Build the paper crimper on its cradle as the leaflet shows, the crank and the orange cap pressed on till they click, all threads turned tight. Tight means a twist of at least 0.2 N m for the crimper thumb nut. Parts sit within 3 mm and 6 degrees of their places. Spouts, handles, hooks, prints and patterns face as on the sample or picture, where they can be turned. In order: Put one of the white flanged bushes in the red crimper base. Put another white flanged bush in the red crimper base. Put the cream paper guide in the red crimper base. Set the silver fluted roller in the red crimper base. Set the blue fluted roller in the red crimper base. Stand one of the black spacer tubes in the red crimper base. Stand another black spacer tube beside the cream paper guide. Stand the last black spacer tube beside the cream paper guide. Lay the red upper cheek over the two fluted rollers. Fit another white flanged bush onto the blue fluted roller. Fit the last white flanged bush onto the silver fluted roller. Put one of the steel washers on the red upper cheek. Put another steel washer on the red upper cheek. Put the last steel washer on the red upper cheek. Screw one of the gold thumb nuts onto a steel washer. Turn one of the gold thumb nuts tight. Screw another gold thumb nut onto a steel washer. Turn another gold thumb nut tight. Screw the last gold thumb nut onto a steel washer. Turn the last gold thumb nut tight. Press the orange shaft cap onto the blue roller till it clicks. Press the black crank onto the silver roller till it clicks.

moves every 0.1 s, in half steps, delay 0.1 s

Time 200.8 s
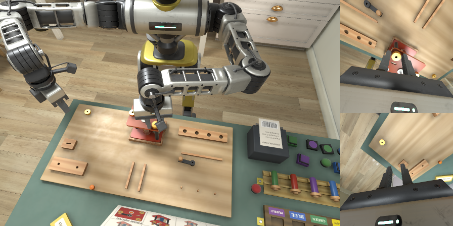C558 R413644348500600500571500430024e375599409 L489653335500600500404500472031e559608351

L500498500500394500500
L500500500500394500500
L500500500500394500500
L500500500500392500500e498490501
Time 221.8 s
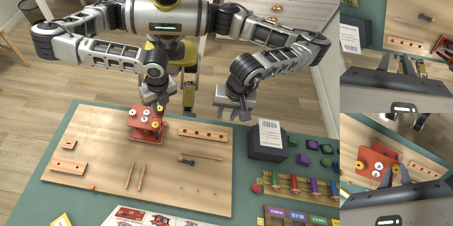C558 R493652351500600500593500538022e423590366 L547644337500600500402500521032e608605373

R500502500498612501500
R500502500500612500500e505476509
R500502500499612498500
R500502500498612501500
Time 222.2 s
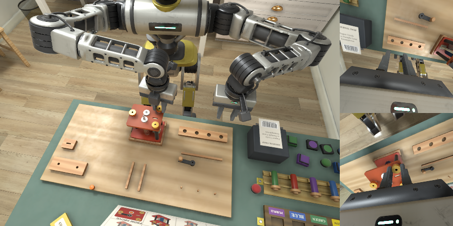C558 R493652351500600500586500449022e424584368 L547644337500600500402500521032e608605373

R500502500500612500500
R499502498499612498500e509472512
R499502498498612501500
R499502498498612501500
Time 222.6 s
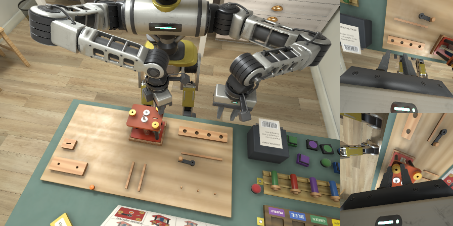C558 R493652351500600500531500405022e425580370 L547644337500600500402500521032e608605373

R499502498498612499500
R499502498498612499500e514468515
R499502498498612501500
R499502498498612501500
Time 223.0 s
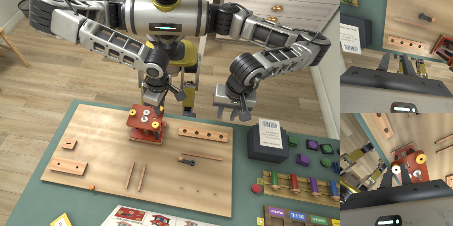C558 R493652351500600500451500413022e428574372 L547644337500600500402500521032e608605373

R499502498498612501500
R499502498498610501500e524466520
R499502498498610501500
R499502498498612501500
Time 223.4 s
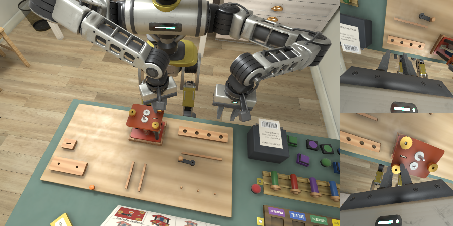C558 R493652351500600500403500476022e432567376 L547644337500600500402500521032e608605373

R499502498498612501500
R499502498498612501500
R499502498498612501500e539468529
R499502498498612501500
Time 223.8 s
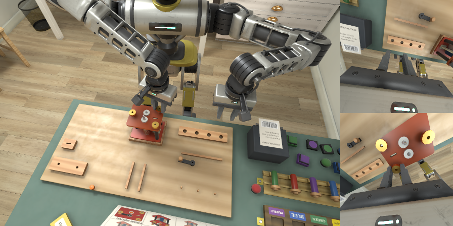C558 R493652351500600500423500564022e440559382 L547644337500600500402500521032e608605373

R499502498498612501500
R499500498500604500500
R499500498498566501500
R499500498498524501500
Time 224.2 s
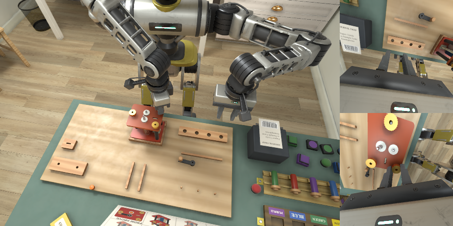C558 R493652351500600500488500599022e447555387 L547644337500600500402500521032e608605373

hold
L500500500
R499500498500498500510
R499500498500498500509
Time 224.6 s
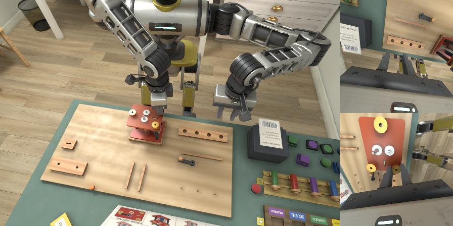C558 R493652351500600500493500600022e447555387 L547644337500600500402500521032e608605373

hold
hold
R501500502500492500500
R501502502500456500500
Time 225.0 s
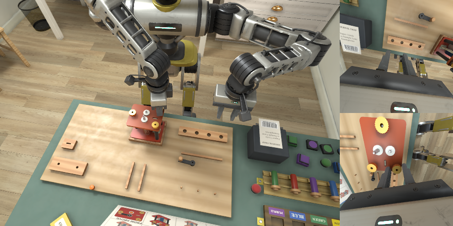C558 R493652351500600500492500600031e447555387 L547644337500600500402500521032e608605373

R500502500500418500500
R500500500500398500500
R500500500500394500500
R500500500501394502500
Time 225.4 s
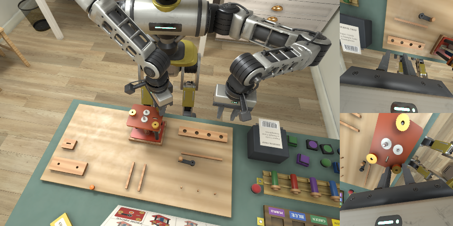C558 R493652351500600500437500578031e440559382 L547644337500600500402500521032e608605373

R500500500501394502500
R500500500500394500500
R498500501500394500500e474526482
R500500500500396500500
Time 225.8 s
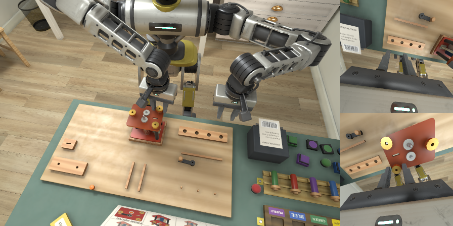C558 R493652351499600500402499520031e435564378 L547644337500600500402500521032e608605373

R500500500500396500500
R500502500502394501500
R500502500501394502500
R500500500500394500500e486524487
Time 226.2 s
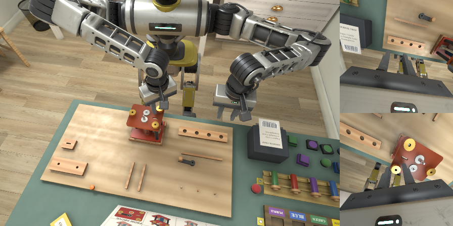C558 R493652351499600500416499446031e430571374 L547644337500600500402500521032e608605373

R500500500500394500500
R500500500500394500500
R500500500501394502500
R500500500501394502500
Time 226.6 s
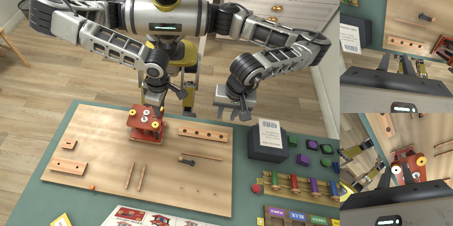C558 R493652351500600499478499402031e427577371 L547644337500600500402500521032e608605373

R500500500502394499500e491522490
R500502500502394499500
R500500500500394500500
R500500500500394500500
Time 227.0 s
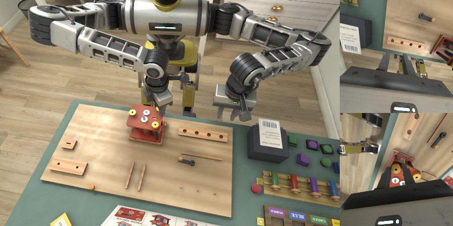C558 R493652351500600500554500416031e425582369 L547644337500600500402500521032e608605373

R500500500501394502500e496520493
R500500500501394502500
R501500502500400500500
R500502500500436500500
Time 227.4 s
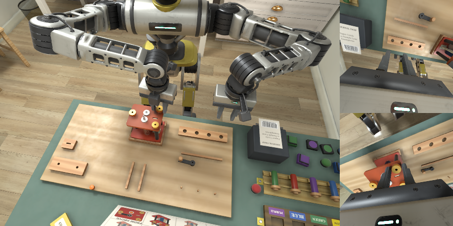C558 R493652351500600500598500478031e423587367 L547644337500600500402500521032e608605373

hold
R500500500
R500500500500500500480
hold
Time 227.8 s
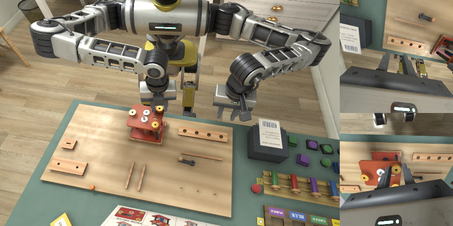C558 R493652351500600499600500506031e423589366 L547644337500600500402500521032e608605373

R500500500
hold
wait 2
R500500500500544500500e504484505
R500500500500590500500
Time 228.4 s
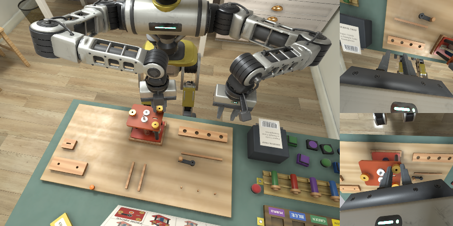C558 R493652351500600499600500494022e423588367 L547644337500600500402500521032e608605373

R500500500500608500500
R500500500500608500500
R500500500500608500500e507474509
R500500500499608498500
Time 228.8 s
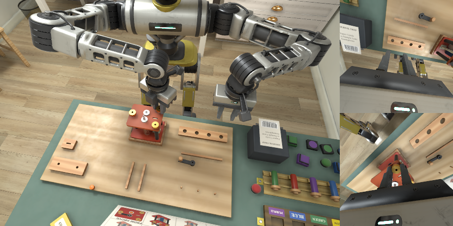C558 R493652351499600500566500425022e424583368 L547644337500600500402500521032e608605373

R500500500498608499500
R500500500498608501500
R500500500498608501500e512470513
R500500500498610501500
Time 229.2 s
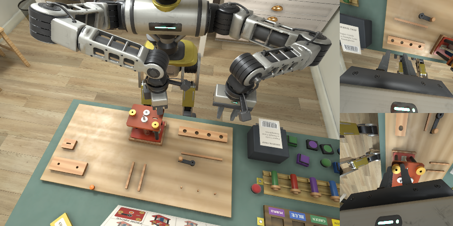C558 R493652351499600500502500400022e426580370 L547644337500600500402500521032e608605373

R499500498498610501500
R499500498498608501500e514470515
R499500498498608501500
R499500498498608501500
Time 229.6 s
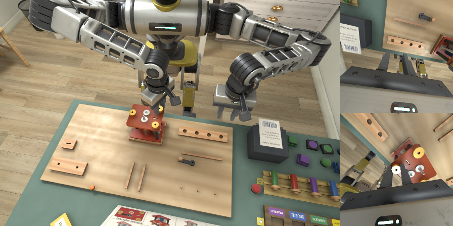C558 R493652351499600500423500436022e429572373 L547644337500600500402500521032e608605373

R499500498498608501500e522466521
R499500498498608501500
R499500498498608501500
R499500498498608501500
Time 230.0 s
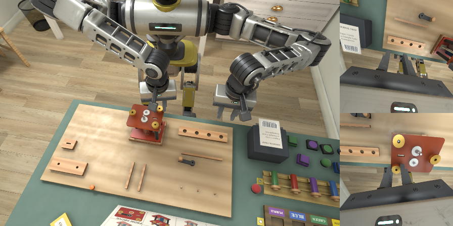C558 R493652351500600501401500510022e434566377 L547644337500600500402500521032e608605373

R499500498498610501500
R499500498498610501500
R499500498498608501500
R499500498498608501500e541468530
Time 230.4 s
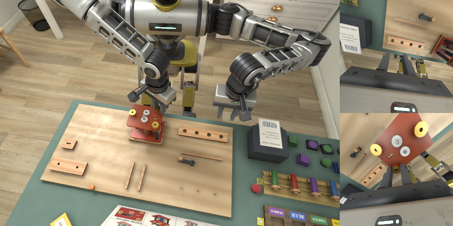C558 R493652351500600500431500572022e438561381 L547644337500600500402500521032e608605373

R499500498498608501500
R499500498498608501500
R499500498498608501500
R499500498498600501500
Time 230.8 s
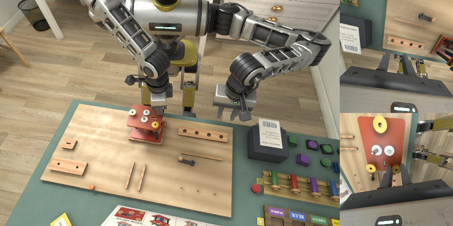C558 R493652351500600500513500599022e449554388 L547644337500600500402500521032e608605373

R499500498498564501500
hold
hold
hold
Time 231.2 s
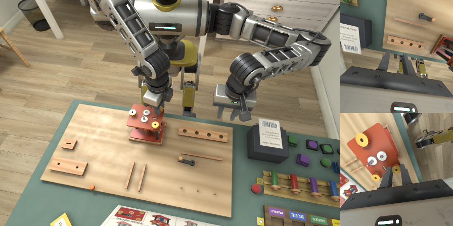C558 R493652351500600500541500591022e452553391 L547644337500600500402500521032e608605373

R499500498498500501510
R499500498498500501509
hold
hold
R501500502501476502500
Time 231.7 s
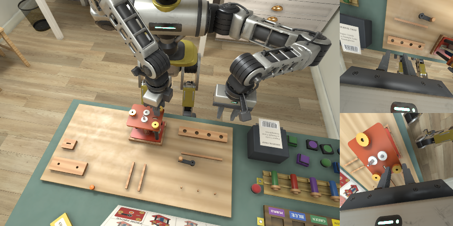C558 R493652351500600499541500591031e453553391 L547644337500600500402500521032e608605373

R501500502501434502500
R500500500502404499500
R498500501502394499500
R498500501500394500500
